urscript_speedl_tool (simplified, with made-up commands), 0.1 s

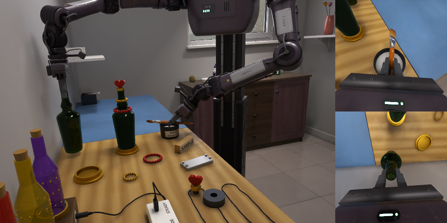R -410 171 936, -1 100 0, 28 0 -96, 26. L -9 364 1092, -70 69 17, 24 0 97, 11. Base. Camera 429, -2 27 96, 100 6 0

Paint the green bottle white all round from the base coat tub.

right: speedl(in_tool([0.000, 0.000, 0.000, 0.00, 0.00, 0.00]), a=5)
right: rq_move(255)
left: speedl(in_tool([-0.006, -0.009, 0.005, 0.00, 0.00, 0.00]), a=5)
left: rq_move(255)
set_base([0.000, 0.000, 0.00])
